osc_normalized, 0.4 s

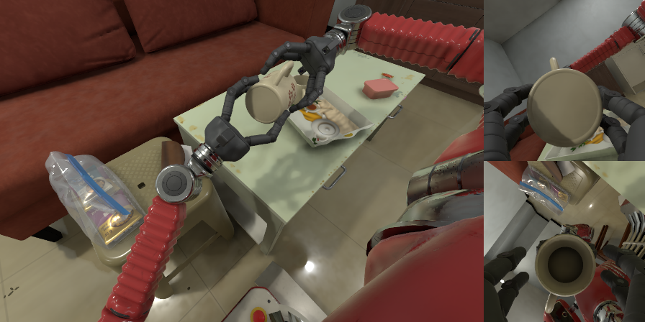R 483 -394 684, 6 96 -29, -79 -13 -59, 95, tips 18 -55 147, 18 56 147, -18 56 147, -18 -56 147. L 465 -316 689, -2 -94 34, -84 -17 -52, 71, tips 18 44 147, 18 -43 147, -18 -43 147, -18 45 146. Camera 254 -51 926, 45 -42 -79, -68 -73 0

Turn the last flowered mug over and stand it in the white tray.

[-0.030, 0.137, 0.011, 0.001, 0.004, -0.013, -0.36, 0.000, 0.014, 0.000, 0.000, -0.039, -0.001, 0.000, -0.039, -0.001, 0.000, 0.039, -0.001, 0.000, 0.000, 0.000, 0.000, 0.000, 0.000, 0.10, 0.000, 0.000, 0.000, 0.000, 0.000, 0.000, 0.000, 0.000, 0.000, 0.000, 0.000, 0.000]
